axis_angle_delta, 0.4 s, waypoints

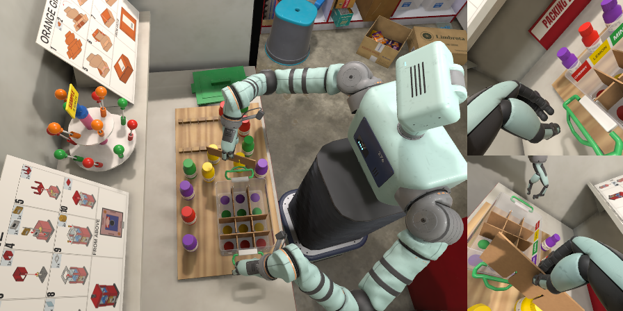R 505 -133 232, -6 2 -100, 57 82 -2, 0, tips 13 33 104, 18 43 106, 3 44 105. L 545 211 163, -1 0 -100, -99 15 1, 14, tips 12 -26 105, 18 -52 105, 3 -53 105. Base. Camera 617 286 1109, -12 -42 -90, -97 25 1

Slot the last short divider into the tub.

right position: -0.9 11.6 -1.2; rotation: 0.06 0.05 1.00 25.7; thumb: 0.1 1.2 -0.4; index: -0.1 -0.9 -0.4; middle: 0.1 -0.3 -0.2
left position: 0.0 0.1 0.0; gripper: 1.4; thumb: 0.0 0.0 0.0; index: 0.0 0.0 0.0; middle: 0.0 0.0 0.0
base: 0.0 0.0 0.0
